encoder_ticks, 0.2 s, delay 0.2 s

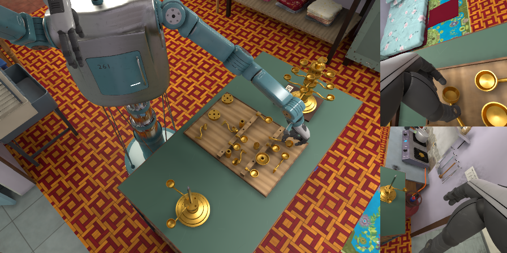R joints 148 20 -80 107 -68 100 -89, 287 -30 1455, 0 0 -100, 100 0 0, 96, tips 15 -12 123, 21 106 124, 4 106 125. L joints 27 49 -5 38 35 -59 43, 379 669 867, -7 -28 -96, -30 -91 29, 31, tips 15 -15 124, 15 -78 125, 6 -44 74. Torso joints 445. Base. Camera 909 209 1939, -54 3 -84, 15 99 -7
3728,2277,1139,3268,1269,3186,1030,96,15,-12,123,21,106,124,4,106,125,2351,2601,1995,2484,2443,1373,2532,31,15,-15,124,15,-78,125,6,-44,74,445,0,0,2048

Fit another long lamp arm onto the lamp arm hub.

3728,2277,1139,3268,1269,3186,1030,96,15,-12,123,21,106,124,4,106,125,2376,2585,1988,2431,2435,1409,2514,22,15,-21,124,15,-70,125,6,-44,74,445,0,0,2048
